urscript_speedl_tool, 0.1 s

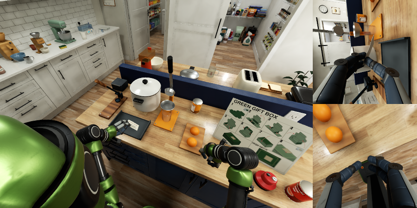R 265 663 262, 10 98 15, 73 3 -68, 14, tips 0 -16 145, 12 15 147, -12 15 147. L -171 618 443, 62 31 72, -26 95 -18, 0, tips 0 6 144, 12 -4 147, -12 -6 146. Base. Head 25 45. Camera 1718, 0 71 71, 100 0 0

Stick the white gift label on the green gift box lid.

speedl(in_tool([0.002, 0.003, 0.001, 0.00, 0.00, 0.00]), a=5) # right
rq_move(227) # right
set_thumb([0.000, 0.000, 0.000]) # right
set_index([0.000, 0.000, 0.000]) # right
set_middle([0.000, 0.000, 0.000]) # right
speedl(in_tool([0.000, 0.000, 0.000, 0.00, 0.00, 0.00]), a=5) # left
rq_move(255) # left
set_thumb([0.000, 0.000, 0.000]) # left
set_index([0.000, 0.000, 0.000]) # left
set_middle([0.000, 0.000, 0.000]) # left
set_base([-0.042, -0.327, -0.07])
set_head([0.00, 0.00])
